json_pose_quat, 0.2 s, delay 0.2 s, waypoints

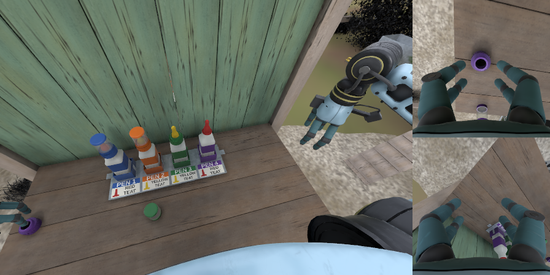R 345 -409 240, 0 0 -100, -73 68 0, 67, tips 19 -42 131, 19 42 131, -19 42 131, -19 -42 131. L 352 541 80, 0 -1 -100, 16 -99 1, 52, tips 19 34 131, 19 -34 131, -19 -35 131, -19 34 131. Base. Camera 125 -17 614, 60 -15 -79, -24 -97 0
{"right": {"position": [0.345, -0.409, 0.240], "rotation": [0.002, -0.397, 0.918, 0.002], "gripper": 0.067, "thumb": [0.019, -0.042, 0.131], "index": [0.019, 0.042, 0.131], "middle": [-0.019, 0.042, 0.131], "ring": [-0.019, -0.042, 0.131]}, "left": {"position": [0.352, 0.541, 0.080], "rotation": [0.005, 0.997, 0.082, -0.002], "gripper": 0.052, "thumb": [0.019, 0.034, 0.131], "index": [0.019, -0.034, 0.131], "middle": [-0.019, -0.035, 0.131], "ring": [-0.019, 0.034, 0.131]}, "base": [0.000, 0.000, 0.000]}

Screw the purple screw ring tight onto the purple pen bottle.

{"right": {"position": [0.344, -0.410, 0.240], "gripper": 0.068}, "left": {"position": [0.352, 0.543, 0.067], "rotation": [0.001, 0.997, 0.083, 0.000], "gripper": 0.051, "thumb": [0.019, 0.035, 0.130], "middle": [-0.019, -0.034, 0.131]}, "base": [-0.001, 0.000, 0.000]}
